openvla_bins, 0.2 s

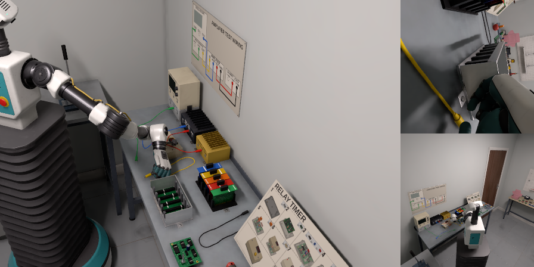R -196 213 1740, -43 89 15, 64 42 -64, 8, tips 18 31 106, 18 64 107, 6 43 74, -10 40 66, -21 39 59. Base. Camera 1207, 3 -81 -58

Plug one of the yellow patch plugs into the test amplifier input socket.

125 136 131 127 127 128 20 128 127 128 128 128 128 128 128 128 128 128 128 128 128 128 128 128 128
